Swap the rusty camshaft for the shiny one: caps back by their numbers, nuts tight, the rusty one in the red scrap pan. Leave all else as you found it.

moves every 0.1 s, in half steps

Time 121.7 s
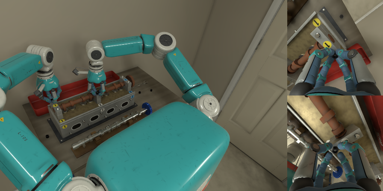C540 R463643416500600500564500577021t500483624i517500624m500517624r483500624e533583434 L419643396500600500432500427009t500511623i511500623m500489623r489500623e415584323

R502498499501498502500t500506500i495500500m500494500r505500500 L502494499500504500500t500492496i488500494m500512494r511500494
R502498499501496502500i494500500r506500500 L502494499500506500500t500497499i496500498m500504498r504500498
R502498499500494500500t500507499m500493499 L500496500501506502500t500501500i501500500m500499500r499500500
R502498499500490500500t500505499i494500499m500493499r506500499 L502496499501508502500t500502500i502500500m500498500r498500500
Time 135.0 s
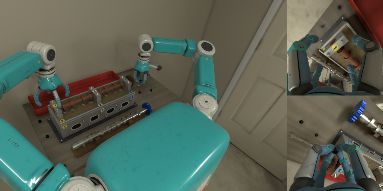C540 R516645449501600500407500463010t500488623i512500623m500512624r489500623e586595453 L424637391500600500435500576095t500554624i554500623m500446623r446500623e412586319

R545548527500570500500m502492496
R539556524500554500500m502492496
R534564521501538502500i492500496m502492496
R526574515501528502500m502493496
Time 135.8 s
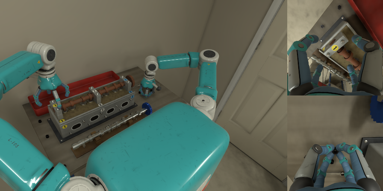C540 R527676456500600499401500512011t500488623i512500623m500512623r489500623e597605454 L424637391500600500435500576095t500554624i554500623m500446623r446500623e412586319

R504544502m502492496e498514504
R503530500m502492496
R503520500m502492496
R502508499m502493497
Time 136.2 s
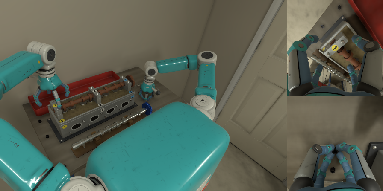C540 R527682457500600499401500513010t500488623i512500623m500512623r489500623e597608455 L424637391500600500435500576095t500554624i554500623m500446623r446500623e412586319

R500500497500502500500m502493497
Rm502493497r505500497
R500500497500500500500m502493497
Rm502493497 Lr499500500
Rt500505498m502493497 Lt500503500i506500500m500497500r493500500
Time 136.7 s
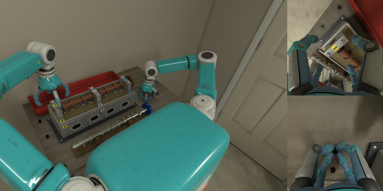C540 R527682457500600500401500513010t500488623i511500623m500512623r488500623e597608455 L424637391500600500435500576095t500554624i554500623m500446623r446500623e412586319

Rm502493497 Lt500509501i519500498m500491501r483500498
Rm502493497 Lt500514500i529500494m500485500r469500492
Rm502493497 Lt500513500i536500486m500485500r468500489
Rm502493497 Lt500510499i525500488m500490499r477500489
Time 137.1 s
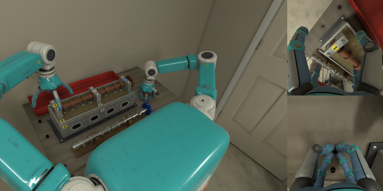C540 R527682457500600500401500513010t500488623i511500623m500512623r488500623e597608455 L424637391500600500435500576122t500568624i582500618m500432624r418500618e412586319

Rm502493497 Li514500490r488500492
Rm502493497 Lr494500495
Rm502493497 Li502500498r498500498
Rt500504498i494500497m501495498r505500498 L502500499t500495500m500504500r495500495
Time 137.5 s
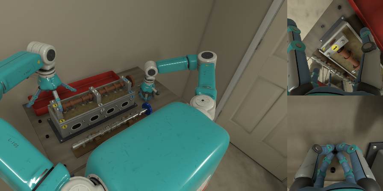C540 R527682457500600500401500513010t500488623i511500623m500512623r488500623e597608455 L424637391500600500435500576126t500573623i593500611m500428623r408500612e412586319

Rt500501499i498500499m501498499r502500499 L502512499t500488500m500512500
R500498500t500499500i501500500m500501500r499500500 L502524499t500488500
Rt500498500i502500500m500502500r498500500 L502534499t500490499m500510499
R502492499t500497500i503500500m500504500r496500500 L500536500t500493500m500510500
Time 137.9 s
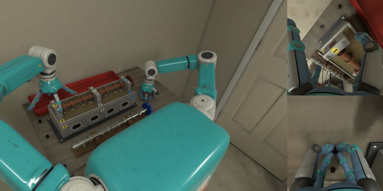C540 R527682457500600500401500513013t500487623i513500623m500513623r487500623e597608455 L424642391500600500435500576107t500560623i594500611m500440623r408500612e411588319

R500468497t500495500i504500500m500505500r495500500 L500530500t500495500m500504500
R500438497t500488500i512500500m500512500r488500500 L502522499t500495500m500505500
R497412497500502500500t500481500i520500500m500519500r481500500 L502510496t500499500m500501500
R495394497500504500500t500476500i526500500m500525500r475500500 Li501500499m500509500r497500498
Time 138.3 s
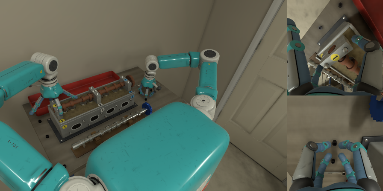C540 R526670456500600500401500514034t500475623i522500623m500523623r477500623e598604453 L424647391500600500435500576095t500554623i594500611m500446623r408500612e410590319

R493384498500506500500t500474500i529500500m500528500r472500500 Lt500501500i502500498m500502500r496500496
R490384498500508500500t500478500i524500500m500524500r476500500e494458490
R476390494500516500500 Lt500494500i502500498m500505500r499500499
R457400490500528500500 Lt500497500i503500497m500499500r498500499
